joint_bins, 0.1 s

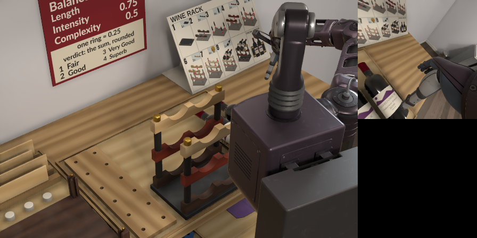R joints 99 52 -117 78 -108 63 -84, 587 -353 240, 3 24 -97, 51 -84 -19, 81, tips 13 -10 103, 18 90 104, 4 90 105, -10 90 102, -24 88 86. Torso joints 825. Base. Camera -666 543 1209, 72 -33 -61, -41 -91 -1

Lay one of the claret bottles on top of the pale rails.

117 123 129 121 131 123 137 254 128 128 128 128 128 128 128 128 128 128 128 128 128 128 128 128 128 128 128
